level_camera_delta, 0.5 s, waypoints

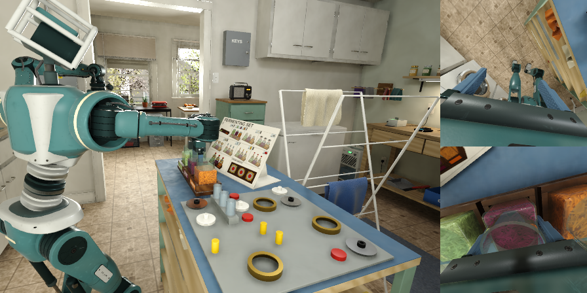R -96 389 1145, 0 100 0, 36 0 -93, 86. L -574 182 1215, 0 100 0, 88 0 -48, 110. Base. Camera 469, 1 25 97, 100 -3 0

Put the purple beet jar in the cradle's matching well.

R500500500500500500516 L500499500 B500500500
